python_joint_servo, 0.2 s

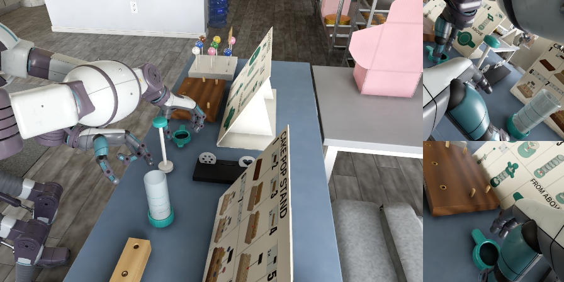R joints -31 140 63 111 73 -47 53, 766 -58 35, 0 0 -100, 89 45 0, 76, tips 21 10 153, 34 107 155, 9 107 154. L joints 105 5 -84 120 4 -103 152, 634 -290 81, 52 -71 -47, -81 -59 0, 56, tips 21 -6 153, 21 -110 155, 9 -54 93. Torso joints 290. Base. Camera 805 -954 667, 5 79 -61, 100 -8 -1
right.servo_j([-0.535, 2.438, 1.093, 1.934, 1.277, -0.816, 0.923])
right.gripper.move(0.076)
right.move_thumb(0.021, 0.010, 0.153)
right.move_index(0.034, 0.107, 0.155)
right.move_middle(0.009, 0.107, 0.154)
left.servo_j([1.829, 0.090, -1.457, 2.099, 0.061, -1.801, 2.652])
left.gripper.move(0.056)
left.move_thumb(0.021, -0.006, 0.153)
left.move_index(0.021, -0.110, 0.155)
left.move_middle(0.009, -0.054, 0.093)
torso.move(0.290)
base.move(0.000, 0.000, 0.000)

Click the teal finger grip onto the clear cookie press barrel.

right.servo_j([-0.550, 2.443, 1.085, 1.936, 1.246, -0.805, 0.946])
right.gripper.move(0.068)
right.move_thumb(0.021, 0.015, 0.153)
right.move_index(0.034, 0.102, 0.155)
right.move_middle(0.009, 0.102, 0.154)
left.move_thumb(0.022, -0.006, 0.153)
